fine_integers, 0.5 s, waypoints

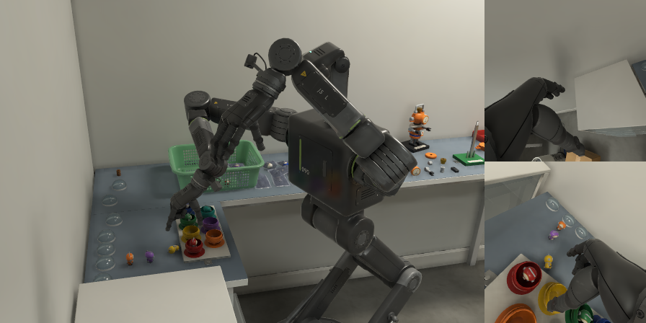R 422 -226 85, 0 -1 -100, 97 -23 0, 63, tips 15 -5 124, 15 102 125, 6 43 74, -10 40 66, -22 39 60. L 484 198 516, 0 0 -100, -100 0 0, 96, tips 15 12 123, 21 -106 124, 4 -106 125, -13 -107 122, -28 -104 102. Base. Camera 1013 1034 952, -49 -76 -42, -84 54 0
42229,-22587,8543,24613,19444,-36,6259,1515,-488,12430,1522,10212,12485,613,4331,7425,-980,4001,6586,-2160,3876,5977,48395,19812,51644,22207,-22182,7,9600,1506,1200,12308,2108,-10565,12424,398,-10619,12530,-1254,-10690,12154,-2812,-10437,10222,0,0,0

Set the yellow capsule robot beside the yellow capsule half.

43840,-22357,9510,26692,16299,-2202,2766,1516,2051,12451,1527,7668,12517,615,4334,7397,-983,4008,6556,-2139,3878,5989,48432,19858,51625,22200,-22175,11,9600,1506,1200,12308,2108,-10565,12424,398,-10619,12530,-1253,-10690,12154,-2812,-10437,10222,-8,28,1
